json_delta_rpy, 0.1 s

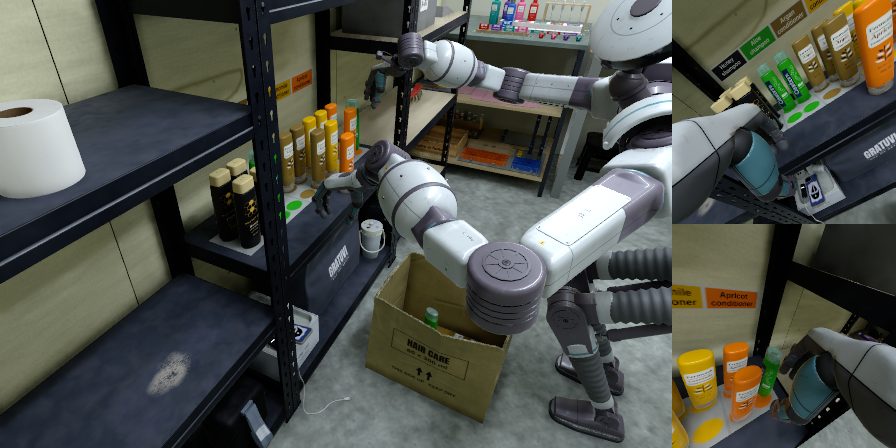R 961 -258 834, 27 10 -96, 63 -77 10, 47, tips 22 24 153, 30 91 155, 6 92 155. L 818 299 688, 14 1 -99, -99 0 -14, 48, tips 21 -23 153, 30 -92 155, 6 -92 154. Base. Camera 350 1212 1339, 38 -74 -55, -89 -46 0

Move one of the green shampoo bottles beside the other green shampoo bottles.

{"right": {"position": {"x": 18.6, "y": -9.6, "z": 2.7}, "rotation": {"roll": -1.6, "pitch": 0.1, "yaw": -3.1}}, "left": {"position": {"x": -9.8, "y": -1.5, "z": -4.8}, "rotation": {"roll": -0.1, "pitch": -0.3, "yaw": -0.2}}}
